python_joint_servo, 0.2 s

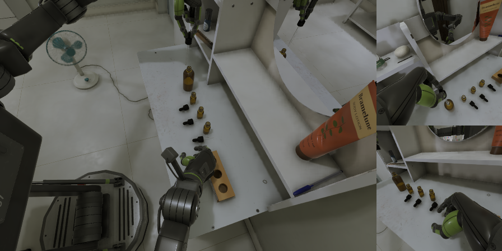R joints 70 32 -82 100 -118 37 -110, 500 55 55, -19 64 -74, 96 29 0, 17, tips 15 24 124, 15 69 125, 6 43 74, -10 40 66, -22 39 60. L joints 85 66 -57 83 93 -77 19, 545 368 248, 0 -35 -94, -100 6 -3, 0, tips 15 -39 124, 17 -56 125, 7 -45 65, -10 -42 58, -21 -41 53. Torso joints 278. Base. Camera 428 -161 594, 13 50 -86, 98 -19 4
right.servo_j([1.229, 0.565, -1.430, 1.745, -2.054, 0.652, -1.926])
right.gripper.move(0.017)
right.move_thumb(0.015, 0.024, 0.124)
right.move_index(0.015, 0.069, 0.125)
right.move_middle(0.006, 0.043, 0.074)
right.move_ring(-0.010, 0.040, 0.066)
right.move_little(-0.022, 0.039, 0.060)
left.servo_j([1.491, 1.153, -0.988, 1.450, 1.620, -1.337, 0.332])
left.gripper.move(0.000)
left.move_thumb(0.015, -0.039, 0.124)
left.move_index(0.017, -0.056, 0.125)
left.move_middle(0.007, -0.045, 0.065)
left.move_ring(-0.010, -0.042, 0.058)
left.move_little(-0.021, -0.041, 0.053)
torso.move(0.278)
base.move(0.000, 0.000, 0.000)

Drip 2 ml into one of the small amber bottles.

right.servo_j([1.229, 0.565, -1.430, 1.745, -2.055, 0.652, -1.924])
right.move_little(-0.021, 0.039, 0.060)
left.servo_j([1.484, 1.157, -0.986, 1.453, 1.623, -1.326, 0.329])
left.move_thumb(0.015, -0.043, 0.123)
left.move_index(0.016, -0.051, 0.123)
left.move_ring(-0.010, -0.041, 0.058)
left.move_little(-0.021, -0.040, 0.054)
